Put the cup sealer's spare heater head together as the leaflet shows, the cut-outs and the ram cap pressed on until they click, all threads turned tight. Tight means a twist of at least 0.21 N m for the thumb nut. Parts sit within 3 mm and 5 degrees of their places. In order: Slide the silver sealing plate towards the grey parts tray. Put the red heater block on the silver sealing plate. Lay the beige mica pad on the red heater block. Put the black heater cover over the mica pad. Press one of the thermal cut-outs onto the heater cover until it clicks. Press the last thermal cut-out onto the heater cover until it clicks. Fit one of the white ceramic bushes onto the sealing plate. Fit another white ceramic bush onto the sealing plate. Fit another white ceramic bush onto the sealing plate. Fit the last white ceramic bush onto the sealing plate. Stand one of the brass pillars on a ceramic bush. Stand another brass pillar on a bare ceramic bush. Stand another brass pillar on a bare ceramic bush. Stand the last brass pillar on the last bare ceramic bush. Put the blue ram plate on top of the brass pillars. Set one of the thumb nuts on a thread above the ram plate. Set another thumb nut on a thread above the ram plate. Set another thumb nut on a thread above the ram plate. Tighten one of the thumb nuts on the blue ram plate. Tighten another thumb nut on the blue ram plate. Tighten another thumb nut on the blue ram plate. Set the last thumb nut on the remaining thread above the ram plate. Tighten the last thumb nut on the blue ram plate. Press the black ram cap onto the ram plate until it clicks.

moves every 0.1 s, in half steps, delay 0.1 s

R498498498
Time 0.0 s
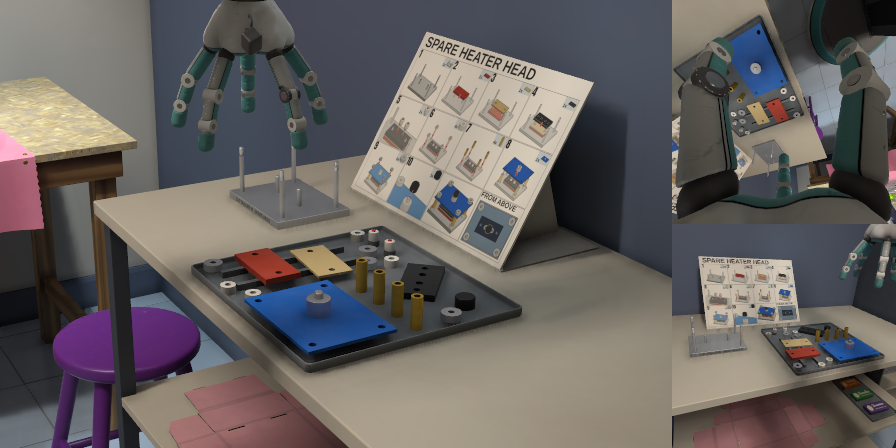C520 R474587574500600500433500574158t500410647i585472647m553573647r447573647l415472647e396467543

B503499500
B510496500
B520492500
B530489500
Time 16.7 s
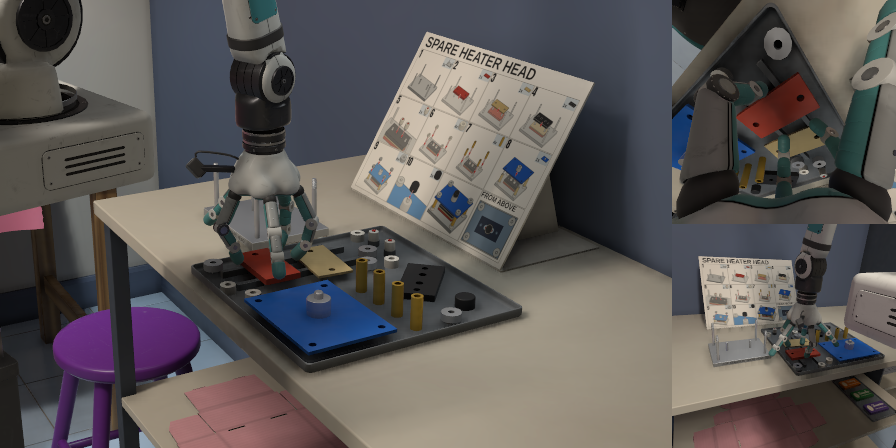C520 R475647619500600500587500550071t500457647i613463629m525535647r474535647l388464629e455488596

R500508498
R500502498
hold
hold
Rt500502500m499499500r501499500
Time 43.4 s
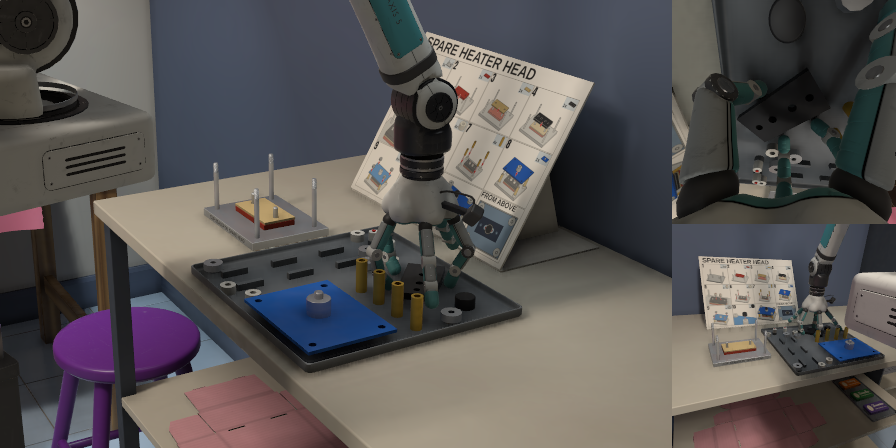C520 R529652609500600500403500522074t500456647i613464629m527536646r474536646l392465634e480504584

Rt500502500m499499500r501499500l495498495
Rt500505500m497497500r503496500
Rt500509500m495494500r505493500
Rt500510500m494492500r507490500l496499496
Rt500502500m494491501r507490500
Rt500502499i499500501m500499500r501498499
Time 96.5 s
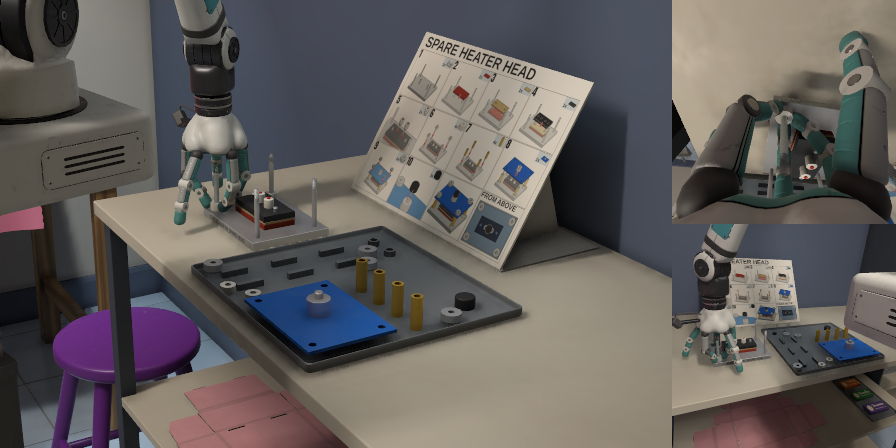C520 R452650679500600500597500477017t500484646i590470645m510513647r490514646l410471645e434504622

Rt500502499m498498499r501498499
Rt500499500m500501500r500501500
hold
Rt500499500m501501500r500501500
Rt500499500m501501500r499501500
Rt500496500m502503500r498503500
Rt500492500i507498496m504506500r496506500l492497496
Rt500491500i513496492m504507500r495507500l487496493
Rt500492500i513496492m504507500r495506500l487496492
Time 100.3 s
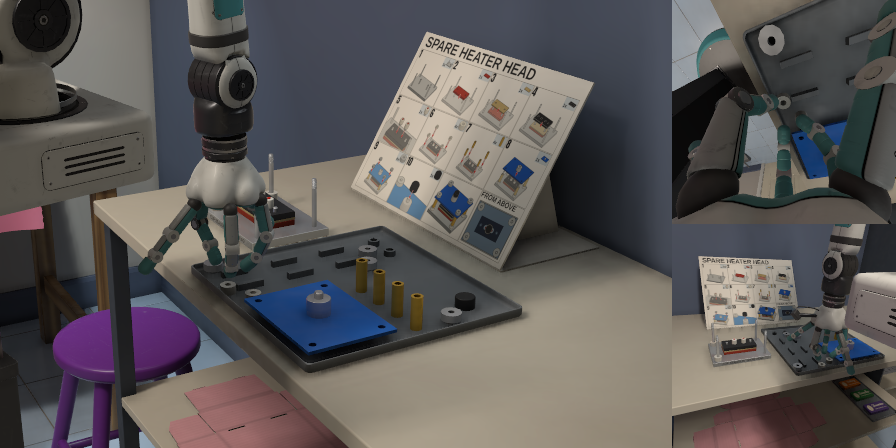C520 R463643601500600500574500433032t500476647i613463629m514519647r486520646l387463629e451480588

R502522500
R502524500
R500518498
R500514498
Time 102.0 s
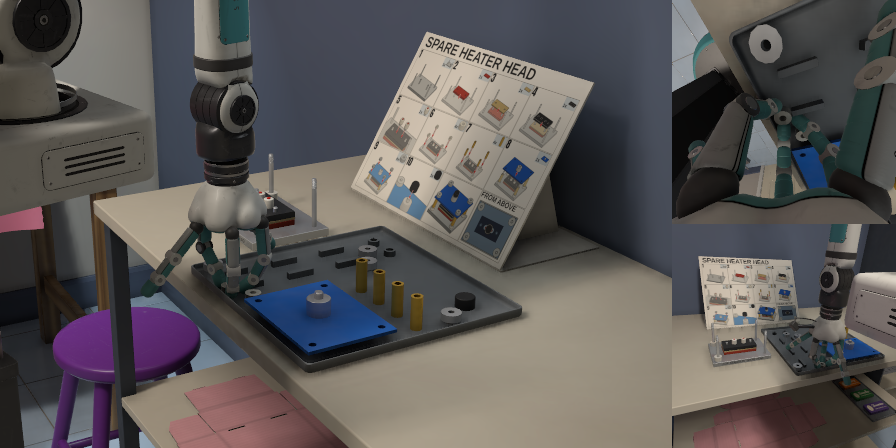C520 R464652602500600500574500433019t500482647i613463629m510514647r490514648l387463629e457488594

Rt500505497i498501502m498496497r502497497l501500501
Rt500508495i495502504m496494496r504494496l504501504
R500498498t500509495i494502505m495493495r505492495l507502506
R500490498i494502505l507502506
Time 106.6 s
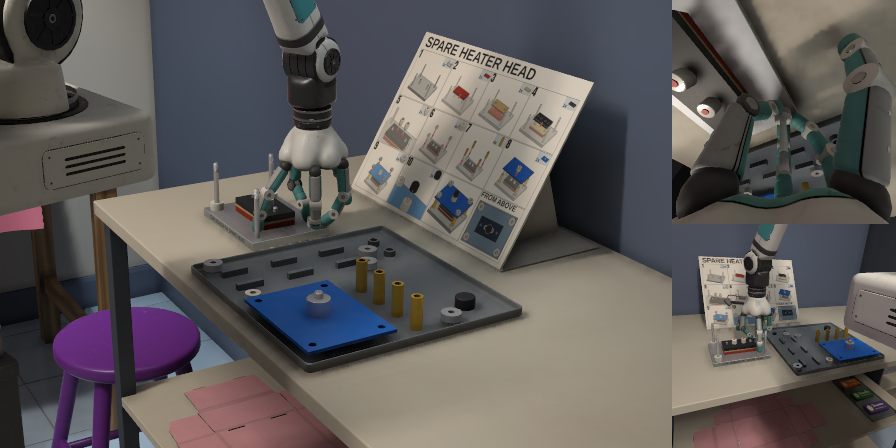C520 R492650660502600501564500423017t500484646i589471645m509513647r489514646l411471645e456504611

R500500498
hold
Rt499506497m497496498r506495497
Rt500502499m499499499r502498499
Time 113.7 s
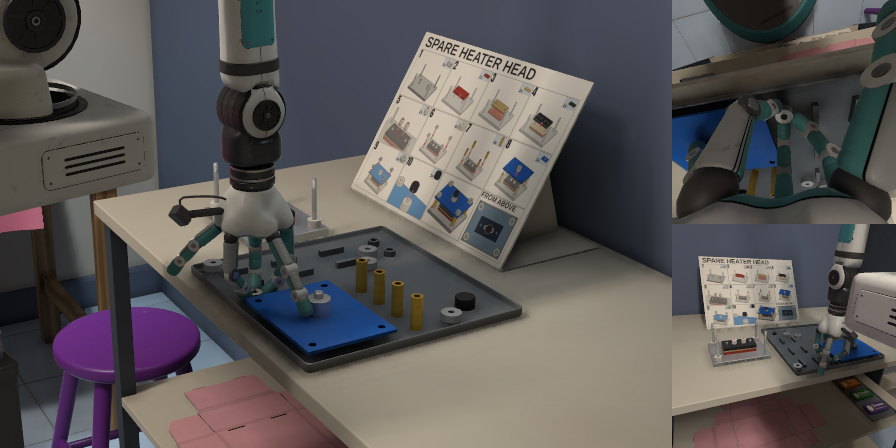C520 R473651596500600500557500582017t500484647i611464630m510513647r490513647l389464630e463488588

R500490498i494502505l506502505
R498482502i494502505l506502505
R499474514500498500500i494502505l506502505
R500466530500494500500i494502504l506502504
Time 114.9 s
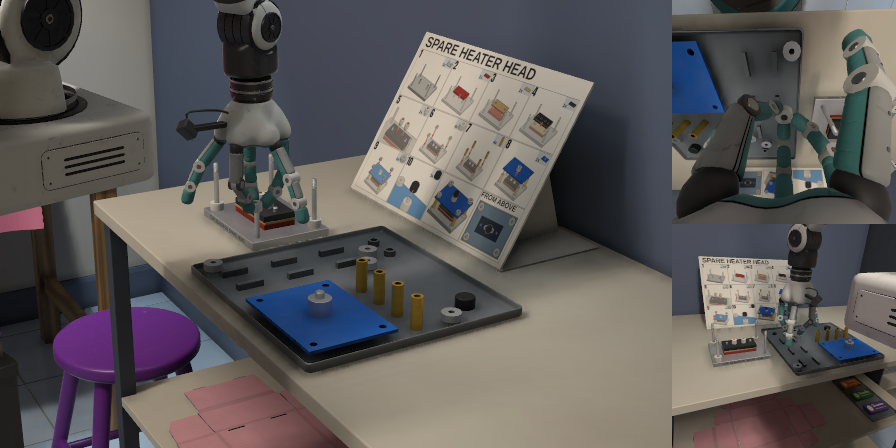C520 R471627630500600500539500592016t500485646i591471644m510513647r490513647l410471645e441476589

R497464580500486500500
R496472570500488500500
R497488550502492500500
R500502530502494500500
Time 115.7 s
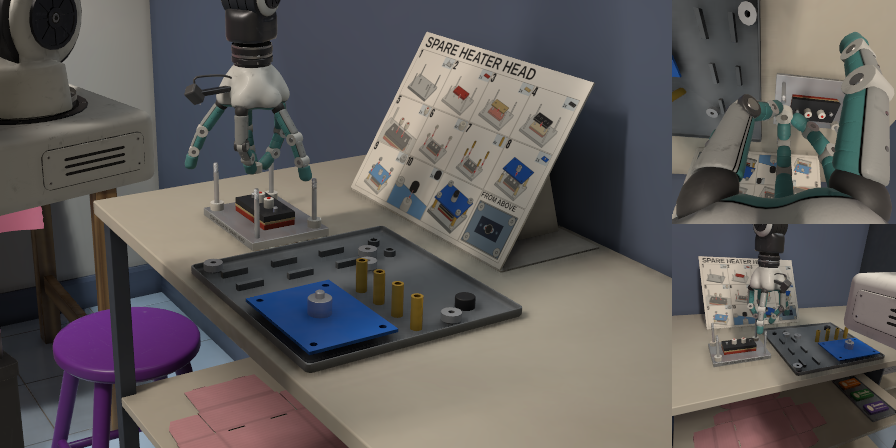C520 R470623647501600500530500595016t500485646i590471645m510513647r491513647l411471645e439478594

hold
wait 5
R500514498
R502528498
R502528498
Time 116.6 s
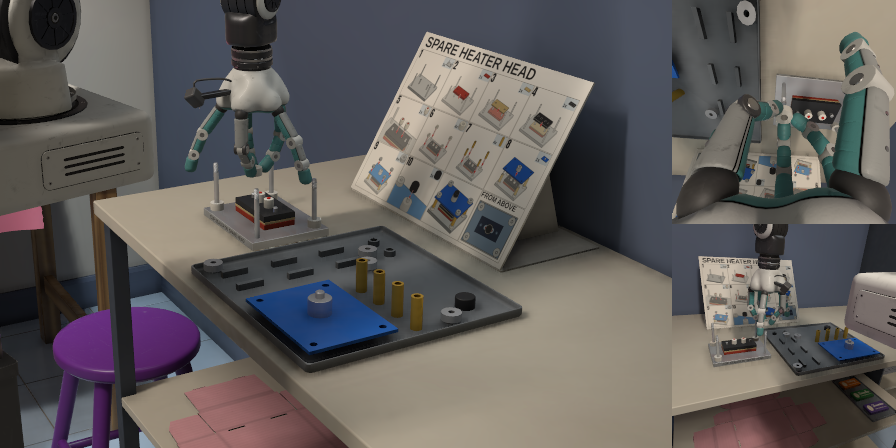C520 R470626647500600500530500595016t500485646i590471645m510513647r491513647l411471645e440480596

R502520498
R500516496
R500516496
R500524498
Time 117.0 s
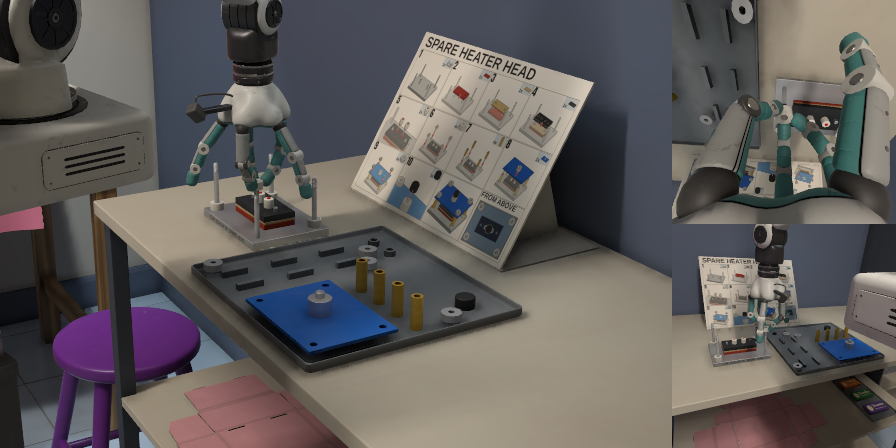C520 R470630647500600500530500595016t500485646i590471645m510513647r491513647l411471645e442482599

R500534498
R500550498
R500560498
R500560496
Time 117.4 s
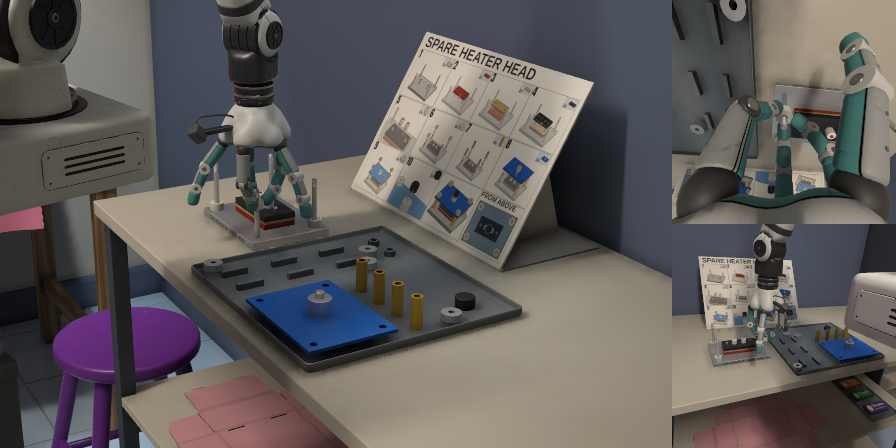C520 R470641647500600500530500595016t500485646i590471645m510513647r491513647l411471645e445489605

R500548496
R500532498
R500518498
R500508498
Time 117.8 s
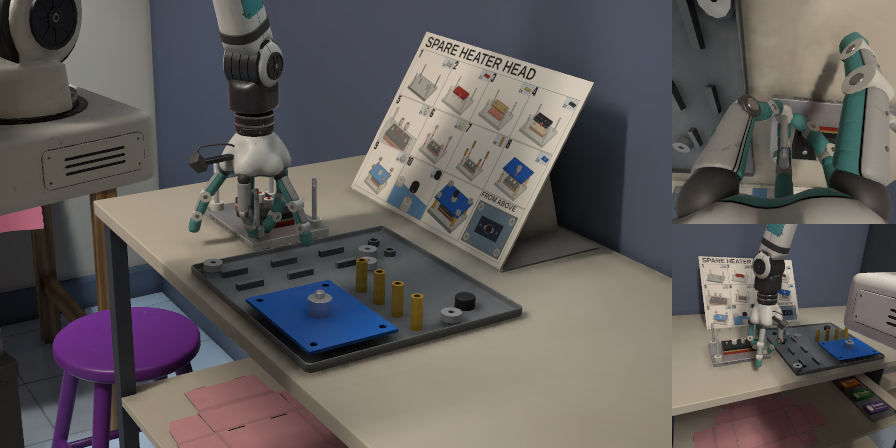C520 R470649647500600500530500595016t500485646i590471645m510513647r491513647l411471645e448494609

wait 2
Rt500504498m497497498r503497498
Rt500500499m500499500r500499500
Rt500499500m500501500r500501500
Rm500501500r500501500
Rt500499500m500501500r499501500
Rm501501500r499501500
Rt500496500m502503500r498503500
Rt500497500
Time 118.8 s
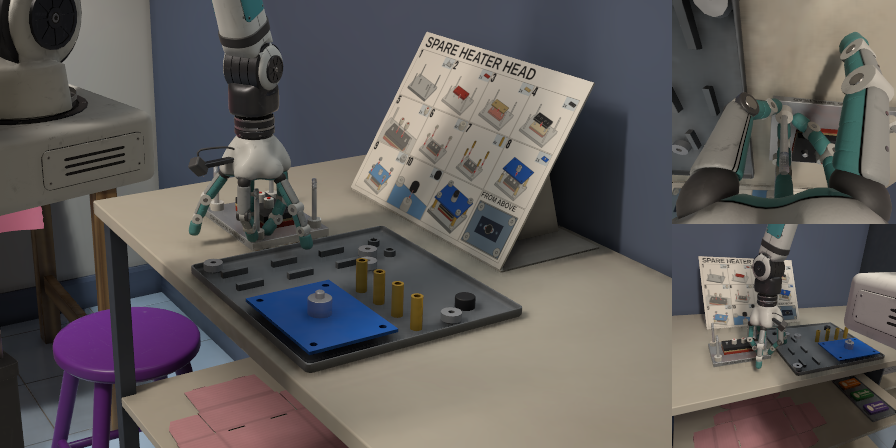C520 R470649647501600500530500595021t500482646i590471645m511515647r489515647l411471645e448495609

Ri508497496l492497496
Rt500499500i513496492l487496492
R500486496i513496492l487496492
R500466496i512496491l487496491
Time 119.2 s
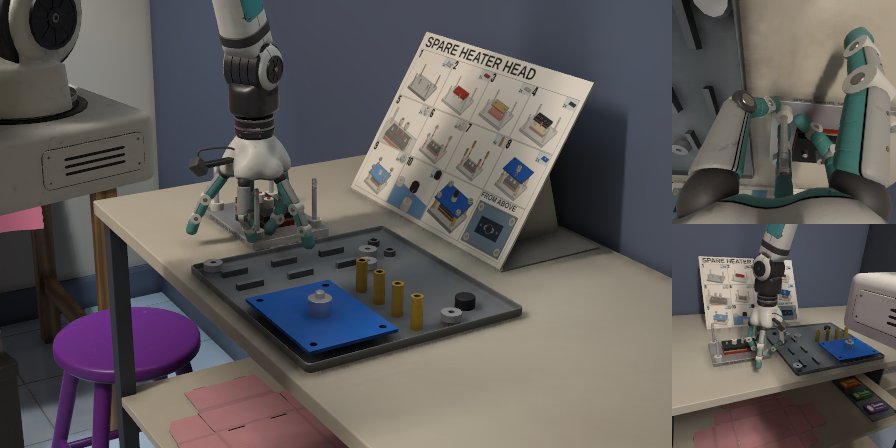C520 R470649647501600500530500595026t500479647i599468640m513517647r488517647l402468640e447494609

R500442498i510496492l490497493
R500422498i509497493l492497494
R505412490l494498495
R517414477
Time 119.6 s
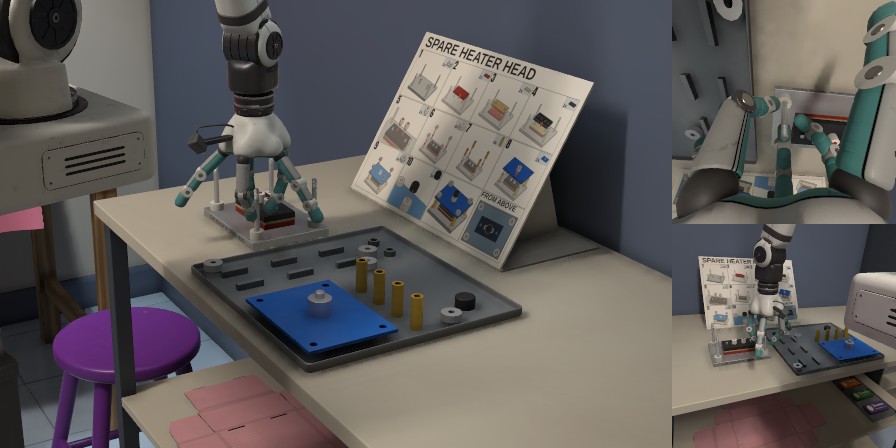C520 R470636647501600500530499595027t500479647i611464631m513517647r488517647l390464632e443484600

R534434458
R552462437
R564484424
R567498420
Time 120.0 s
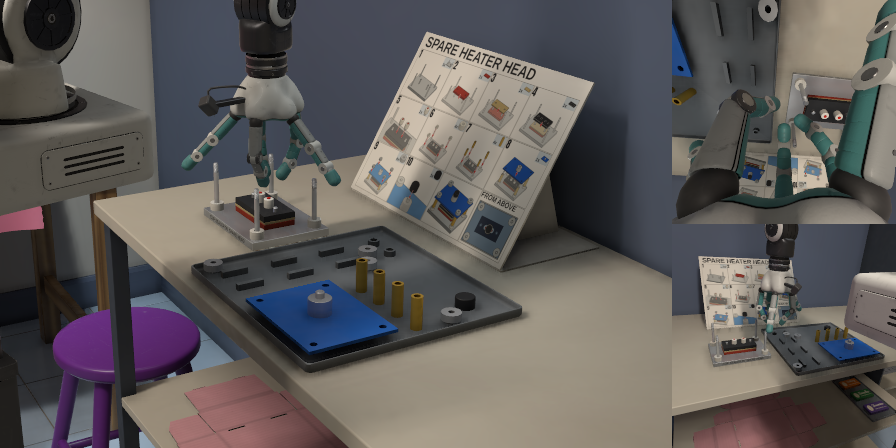C520 R479624637500600500530499595027t500479647i613464630m513517647r488517647l388464630e445478589

R567506420
R567510420
R565514420
R565520420
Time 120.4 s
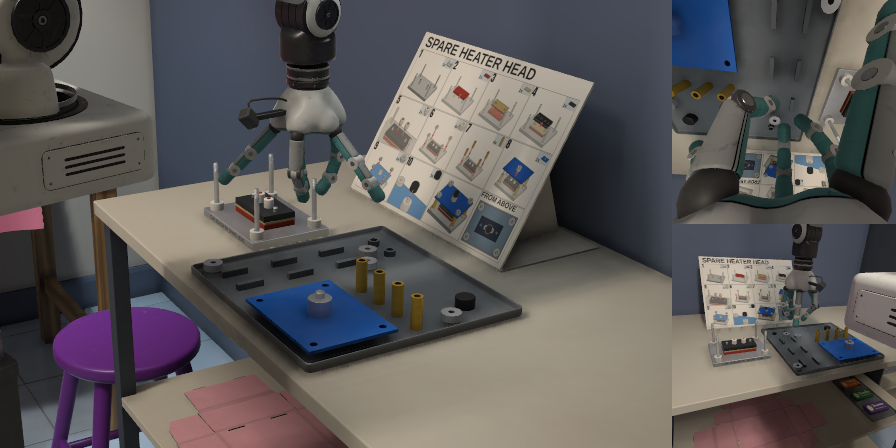C520 R494626621500600501530500595027t500479647i613464630m513517647r488517647l388464630e453478583

R560524426
R552526437
R539528452
R524526469
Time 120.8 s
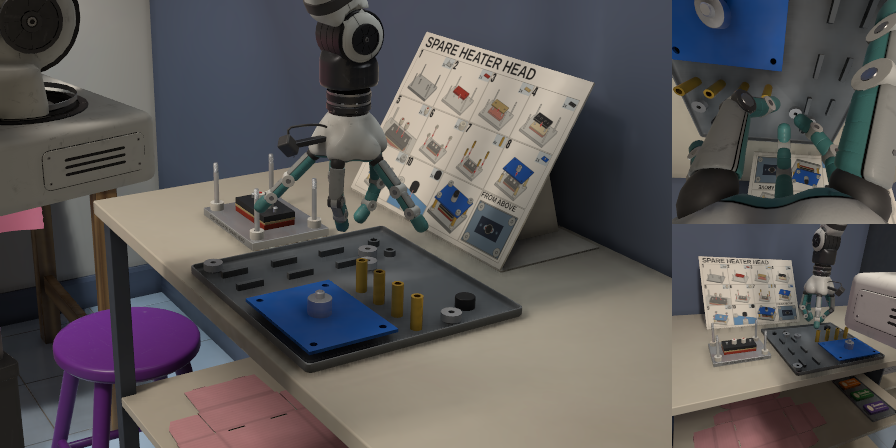C520 R506631607500600500530500595027t500479647i612464630m513517647r488517647l388464630e462482578

R513518483
hold
R500500498
hold
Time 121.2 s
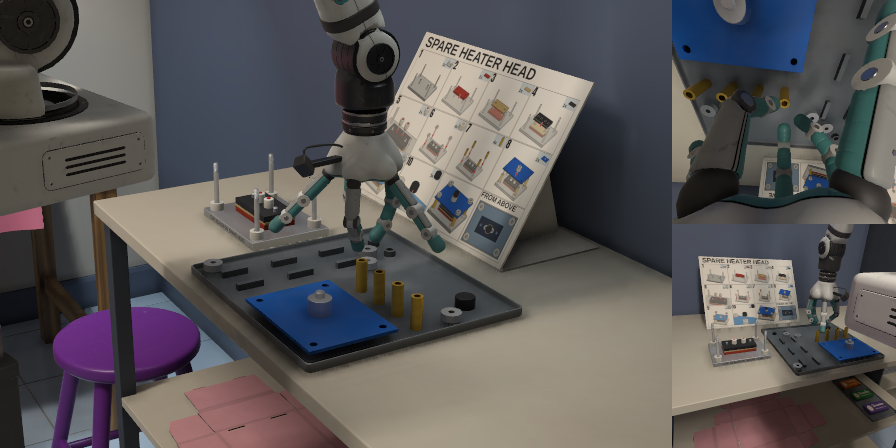C520 R509635604500600500530500595027t500479647i613464630m513517647r488517647l388464630e464484578

hold
hold
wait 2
R500514498
R500528500500500502500
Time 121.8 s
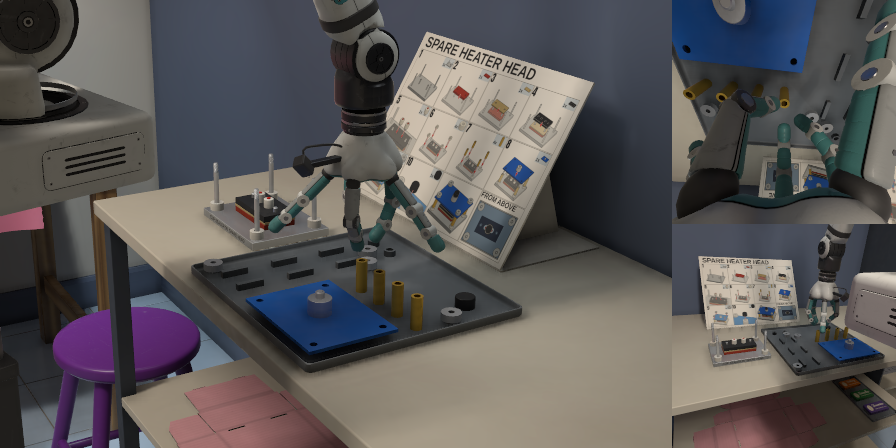C520 R509635604501600500530500595027t500479647i613464630m513517647r488517647l388464630e465485579

R500532500
R498528498
R498524496
R500520498
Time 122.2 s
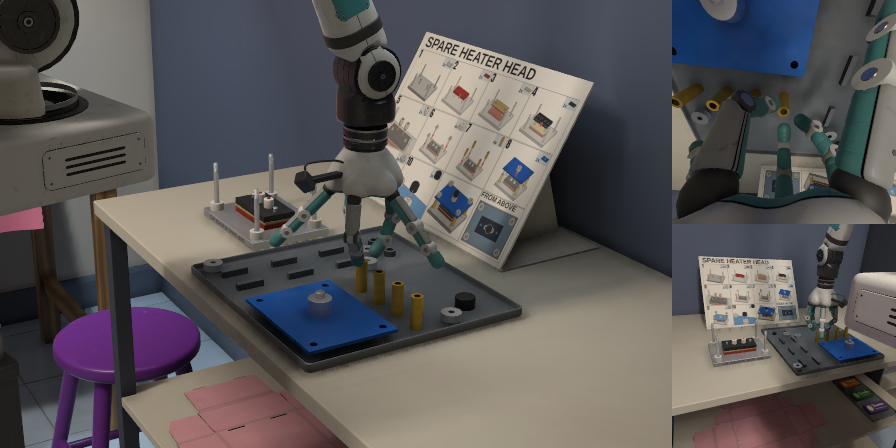C520 R509642604499600500530500595027t500479647i613464630m513517647r488517647l388464630e469489581

R500512498
R498504498
hold
hold
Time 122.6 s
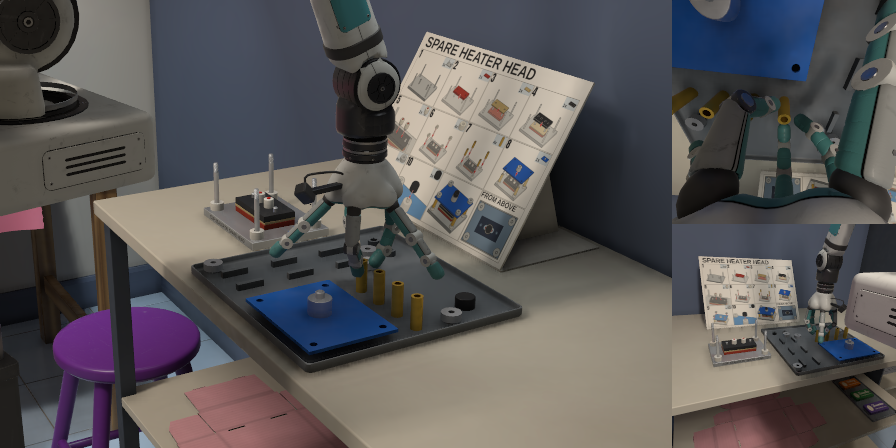C520 R509644604500600500530500595027t500479647i613464630m513517647r488517647l388464630e470490581

Rt500502500m499498500r502498500
Rt500505500m497495500r503495500
Rr503495500
Rt500505500m496495499r504495499
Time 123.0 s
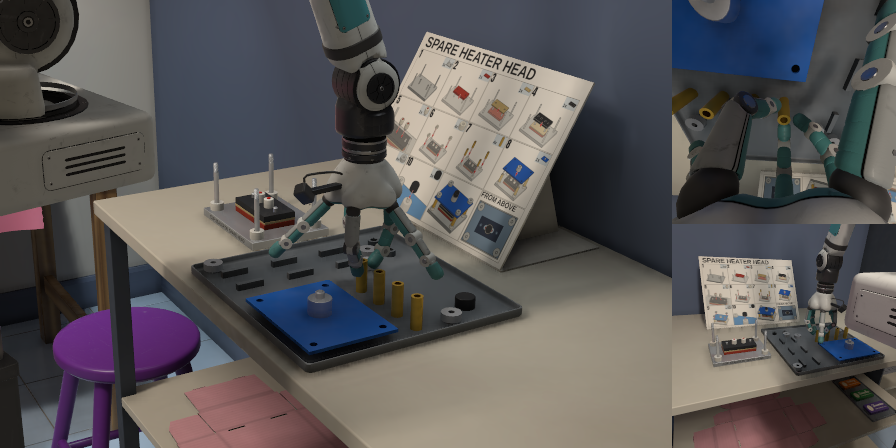C520 R509644604500600500530500595019t500483647i613464630m511514647r490514647l388464630e470490581

Rt500505500m496495499r504495499
Rt500505500m496496500r504495500
Rt500501499m499500499r501499499
Rt500506496i499500501m497495496r504494496l502500501
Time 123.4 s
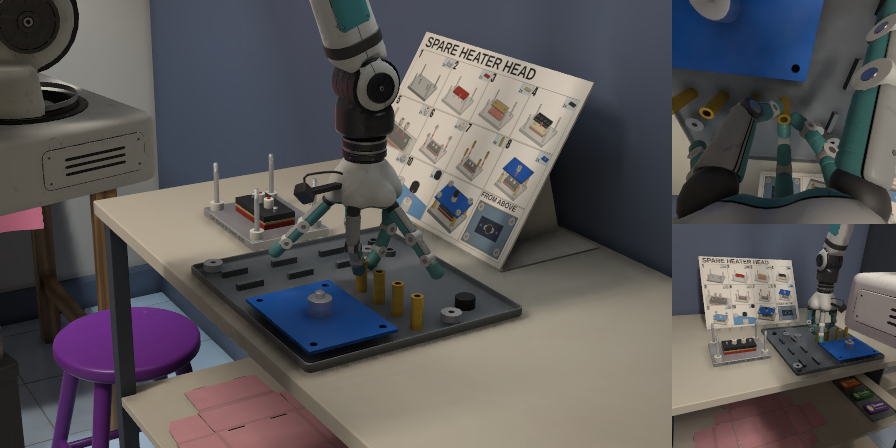C520 R509644604500600500530500595013t500485648i613464630m508511648r492511648l388464630e470490581

Rt500512492i496501503m494491493r507490492l505502505
Rt500516490i493502506m492488492r509488491l506502505
Rm492489492l506502505
R500490498i494502505m492490493l507502506
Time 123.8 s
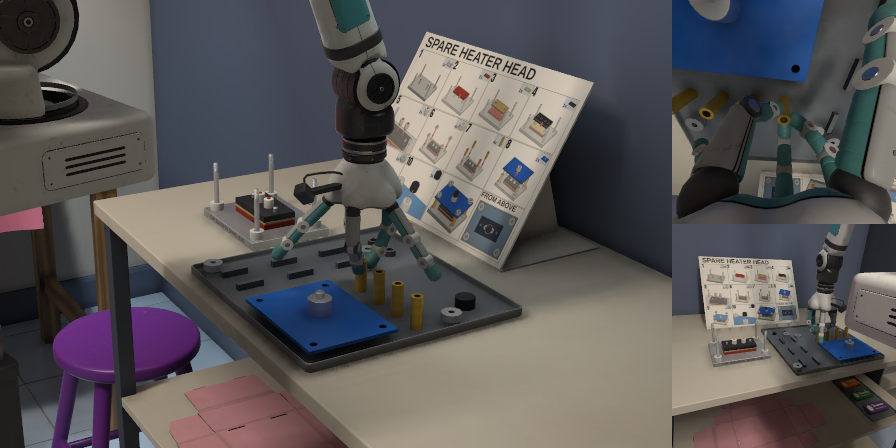C520 R509644604500600500530500595010t500487646i607465634m508510646r493511646l395466636e470490581

R498480500i494502505r507487491l504501503
R490466509t500512493i494502505m493492494r506489493l502501501
R481460523t500510495i494502504m494494496r504491495l502501501
R469458548i498501502l503501502
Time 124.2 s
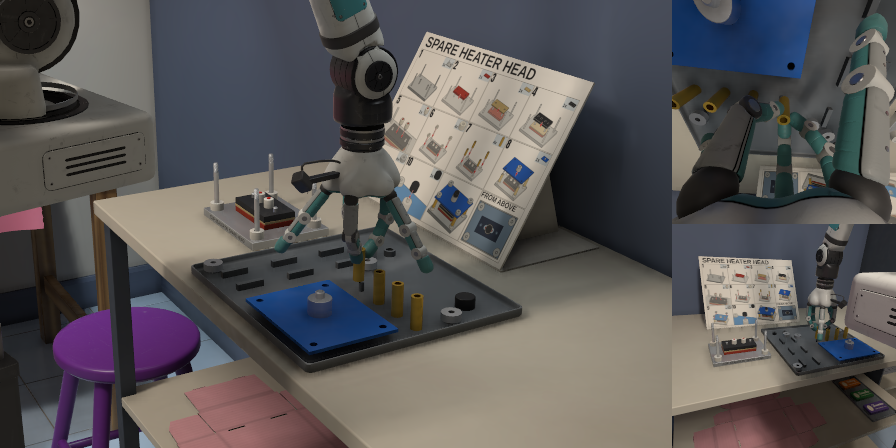C520 R507638606500600500530500595010t500486646i600468640m508510646r493511646l400468640e465486581

R452460569i499500501l505502503
R447462581t500511494i498501501r505491494
R445464587t500512493i499500501m494493495
R449466591t500513492i500500499m493492494r507489493l503501502
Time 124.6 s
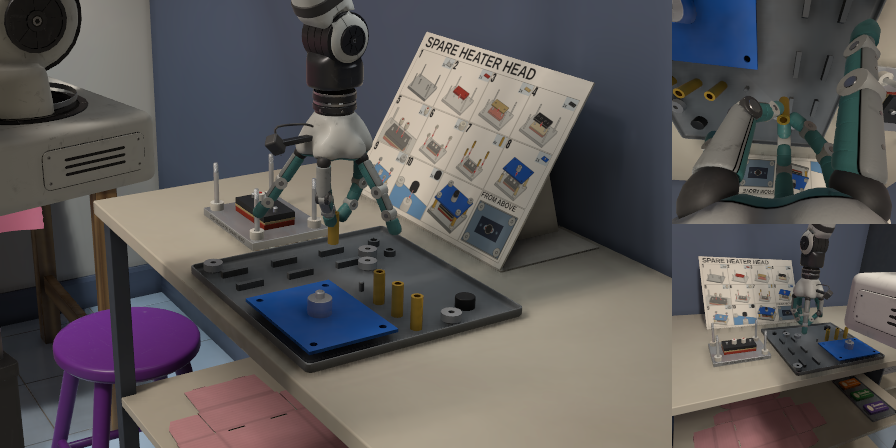C520 R496630623500600500530500595010t500486646i596469643m508510646r492511646l405469642e455482587

R451466593t500515491m493491493r507488492l503501502
R455468593m492490493r508487491
R458468595l501500500
R460470597
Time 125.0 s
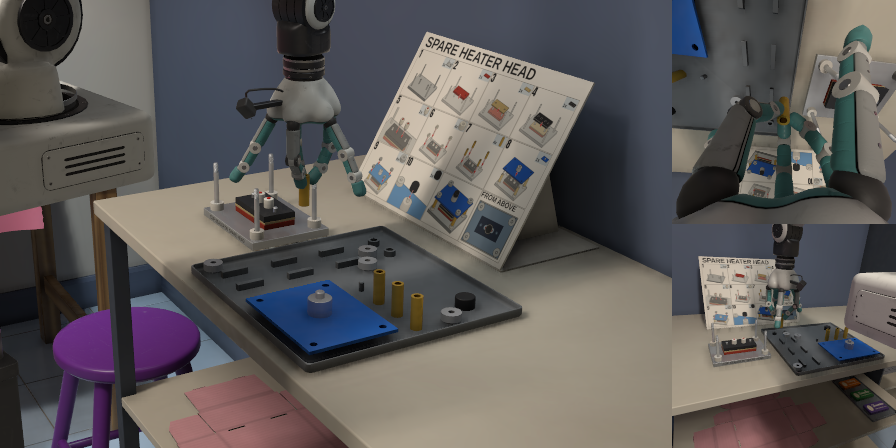C520 R486624643500600499530501595010t500487646i595469643m507510646r493511646l408470644e447481593

R464470598
R468472600m492491493l502500501
R470474600502500500500
R474476602
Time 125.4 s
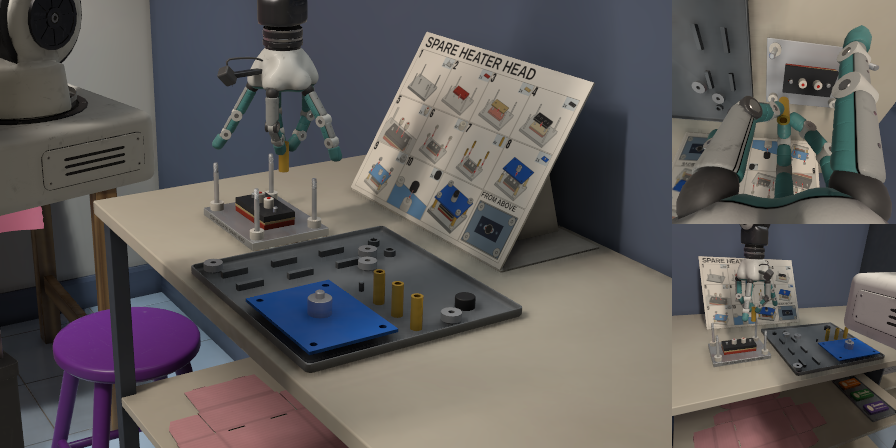C520 R478618665500600499530500595010t500487646i595469643m507510646r493511646l409470644e442485601

R476476602
R481482593
R485490581
R490500561
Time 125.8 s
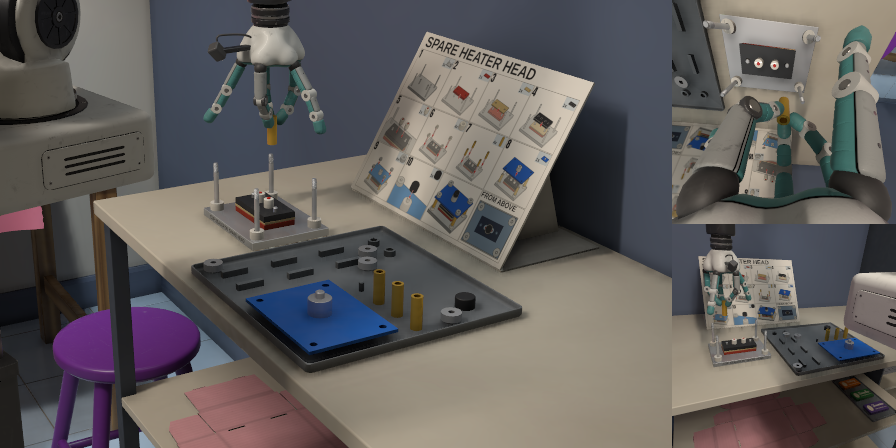C520 R474615686500600500530500595010t500487646i595469643m507510646r493511646l410470645e440492610

R494504538
R499504516
hold
hold
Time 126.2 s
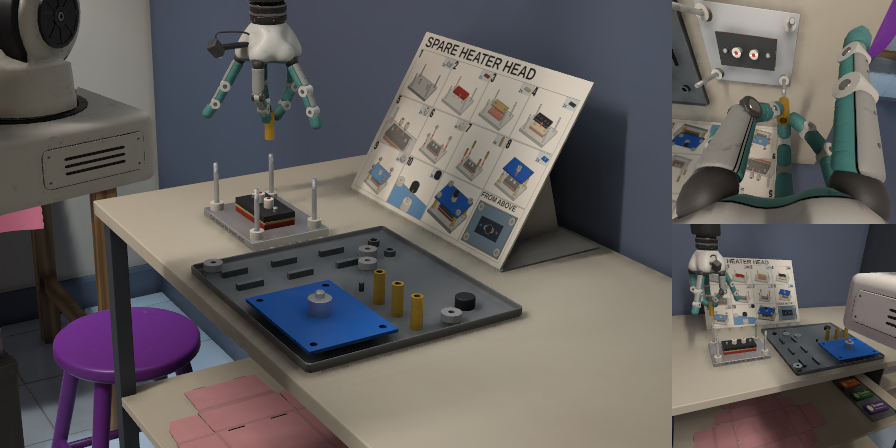C520 R473616691500600500530500595010t500487646i595469643m507510646r493511646l410470645e440495614

hold
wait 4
Rr507486491
hold
R500498498
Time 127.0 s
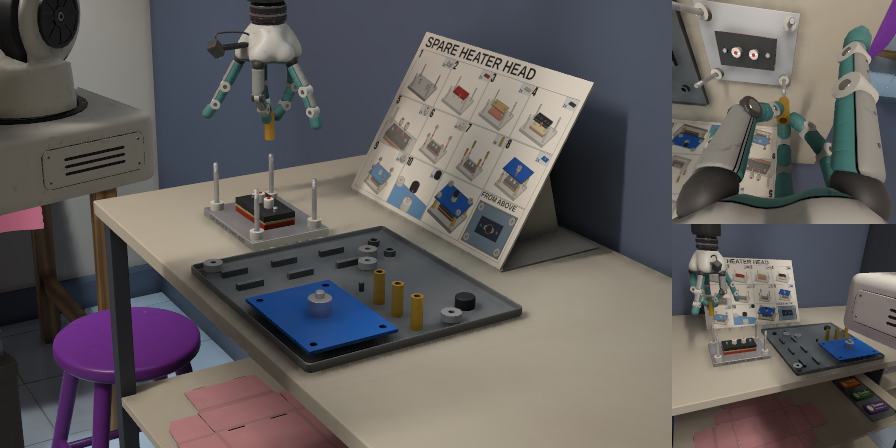C520 R473616691500600500530500595010t500487646i595469643m507510646r492510646l410470645e440495613

R500512498
R502526498
R502528498
R502520500
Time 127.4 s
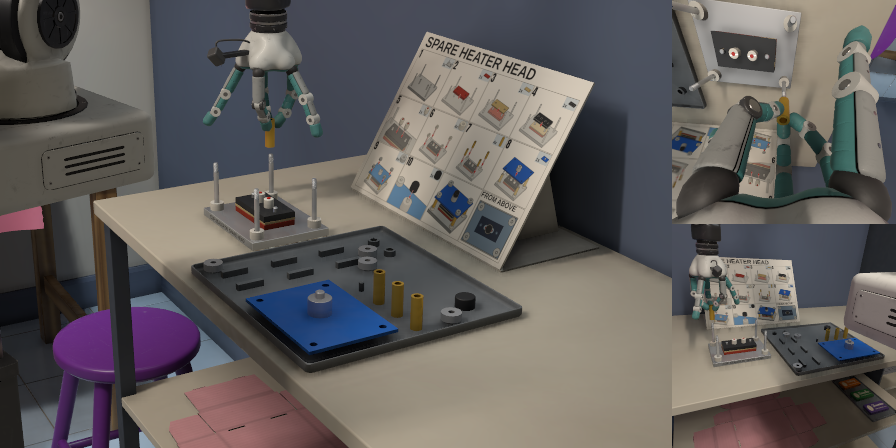C520 R473621692500600500530500595010t500487646i595469643m507510646r492510646l410470645e441498615

R500518498
R500520496
R500532496
R500548498m493491494
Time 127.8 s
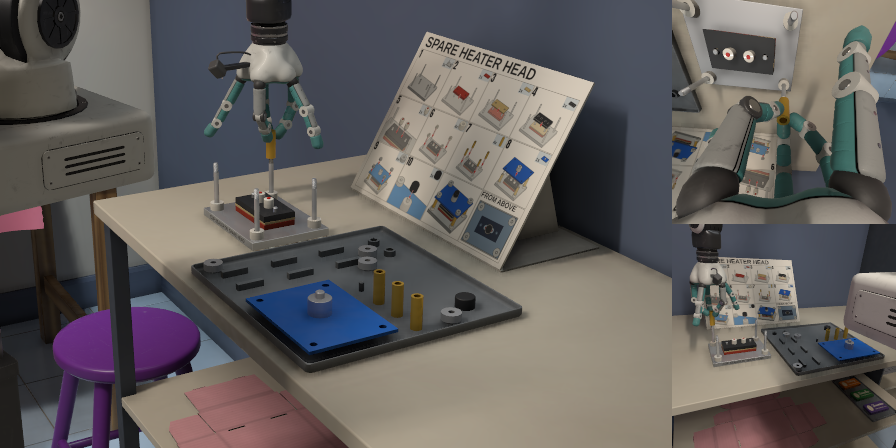C520 R473626692500600500530500595010t500487646i595469643m507510646r492510646l410470645e442501617

R500558498
R500556498
R500540496
R500524496
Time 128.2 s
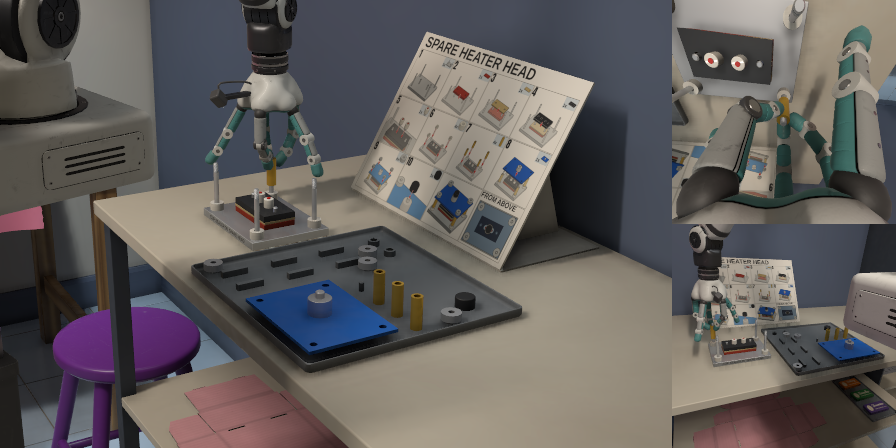C520 R473638692500600500530500595010t500487646i595469643m507510646r492510646l410470645e443508621

R500510496
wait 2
Rt500512493i504499497m495493495r506489493
Rt500505497i502499499m498497498r503496497
Rt500499500i501500500m500501500r500501500
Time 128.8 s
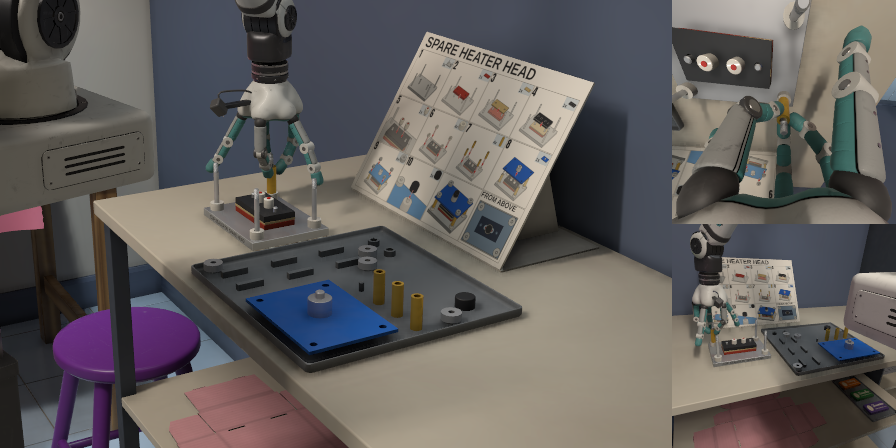C520 R473639692500600500530500595011t500486646i594469644m508510646r492511646l410470645e443508621

hold
Rt500499500m500501500r499500500
Rm501501500r499500500
Rt500497500i503499498m502503500r498502500l496499498
Rt500497500m502503500r497504500
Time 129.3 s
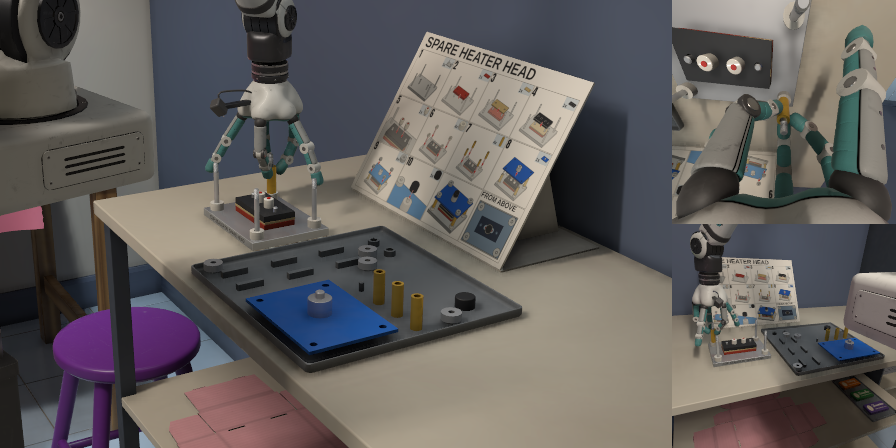C520 R473639692500600500530500595015t500484646i596469643m509512646r491512647l409470645e443508621

Rr498503500
Ri508497494l490497493
R498496498i509497493m501501500l486496490
R498478498i509497493l485495489
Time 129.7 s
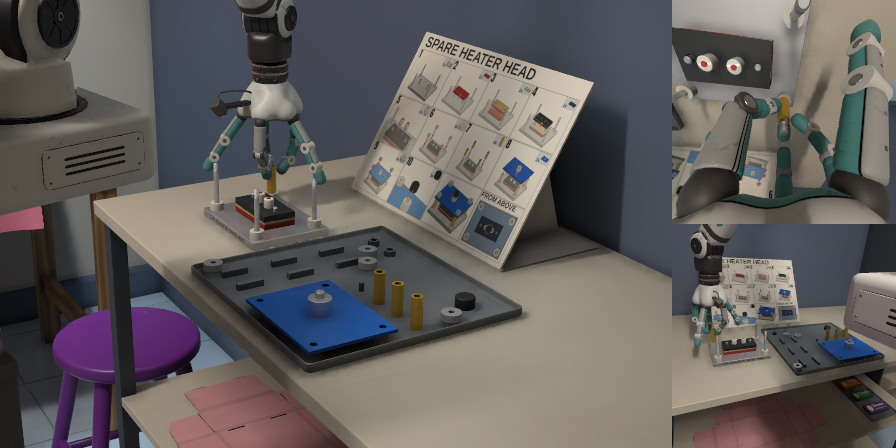C520 R473639692500600500530500595021t500481646i602467638m510514646r489515647l400467639e443508621

R500456496i509497492
R507438482i507498494l493498495
R514434463i505498495
R524448436
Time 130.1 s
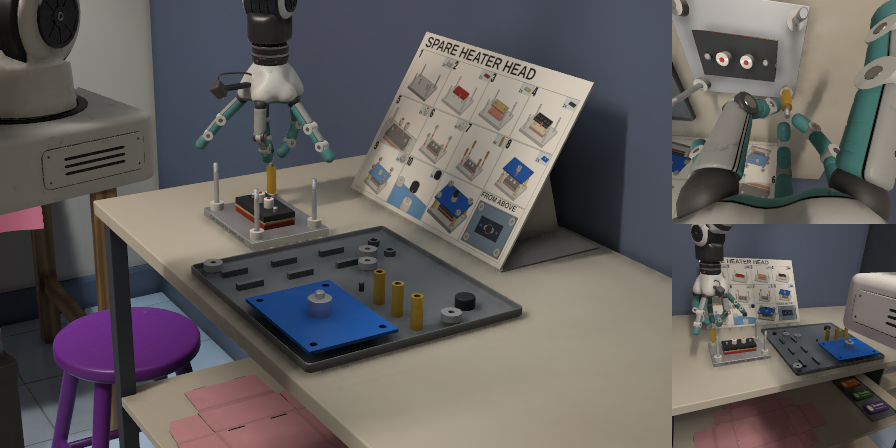C520 R474628688500600500530500595021t500481646i611464631m511515646r489515647l388464630e442500616

R533470414l499499499
R538486404i501500499l498499498
R540492399
R540496399
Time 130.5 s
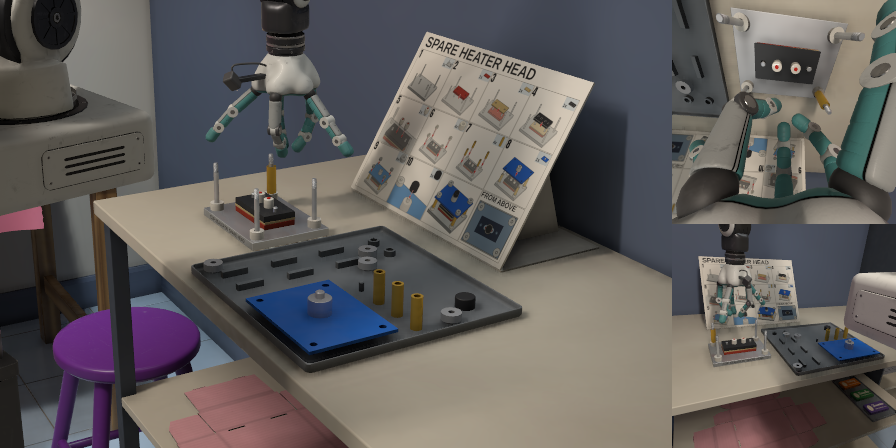C520 R483624669500600501530499595021t500481646i612464629m511515646r489515647l388463629e446490606

R538498400
R538500400
R538502400
R538504400
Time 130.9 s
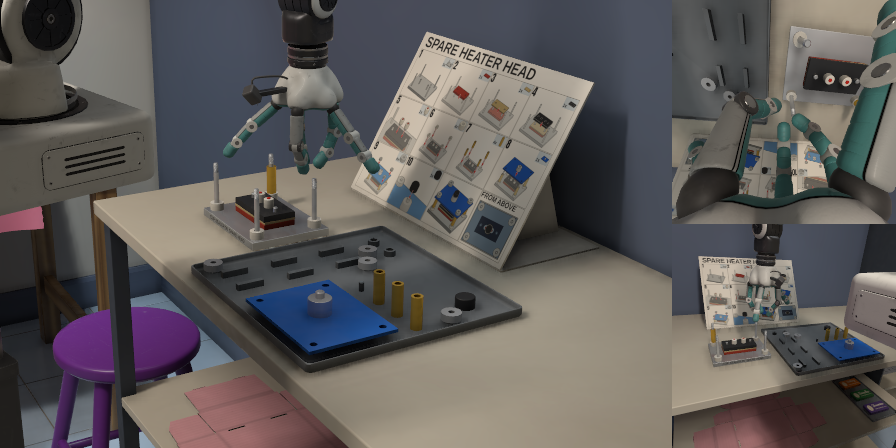C520 R492625648500600501530499595021t500481646i613464629m511515646r489515647l387463629e450484596

R538506400
R538506400
R540508401
R540510401
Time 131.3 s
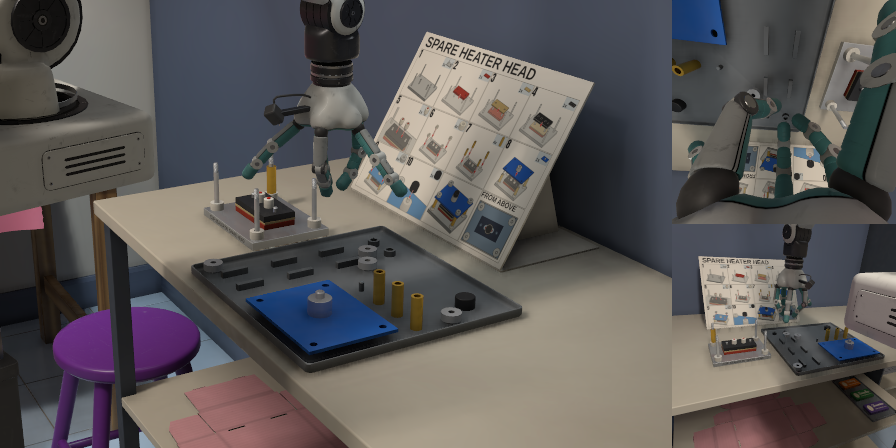C520 R500626627500600501530499595021t500481646i613464629m511515646r489515647l387463629e455482587

R538512402
R536514400
R536516402
R535520412
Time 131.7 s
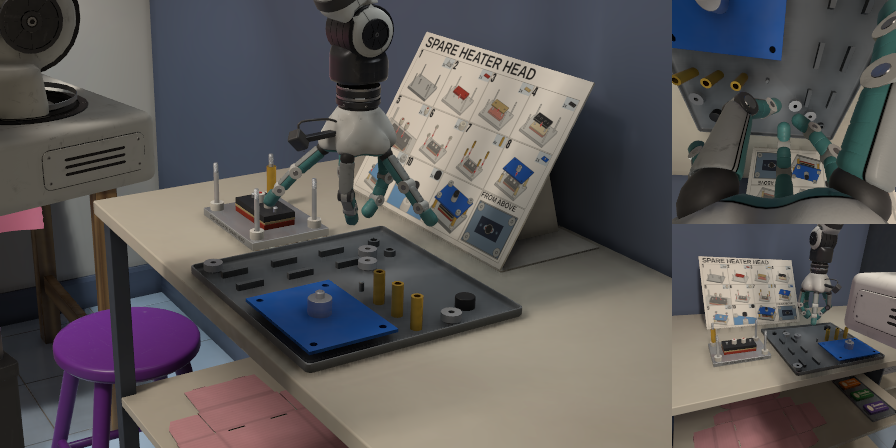C520 R509630607500600501530499595021t500481646i613464629m511515646r489515647l387463629e461482578

R530520424
R519520445
R512518465
R505512484
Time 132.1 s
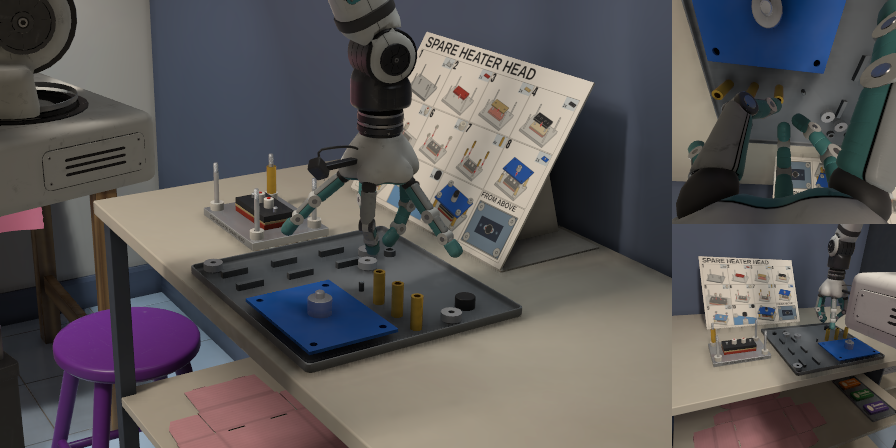C520 R514634595500600501530500595021t500481646i613464629m511515646r489515647l387463629e467484573

hold
hold
hold
hold
